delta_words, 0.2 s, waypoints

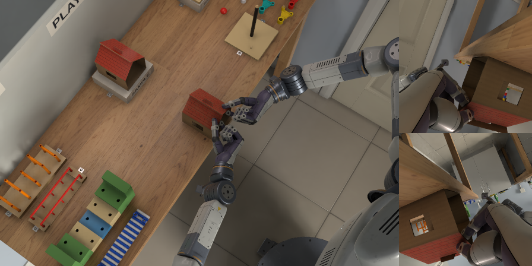R 91 1453 602, -98 -20 -1, -10 55 -83, 0, tips 16 41 124, 19 51 125, 6 45 63, -10 43 55, -22 42 51. L 64 1454 561, -38 -27 88, -74 -49 -47, 0, tips 15 -41 124, 17 -52 125, 6 -45 63, -10 -43 56, -22 -42 51. Base. Camera 1551, 1 94 34, 100 -1 0

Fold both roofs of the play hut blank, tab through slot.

R right 1 down 2 near 1 tipaway 0t499500500i499499499m500500500r500500500l500500500 L right 1 down 1 tipaway 0t499500500i500501500m500500500r500500500l501500500 B500500500
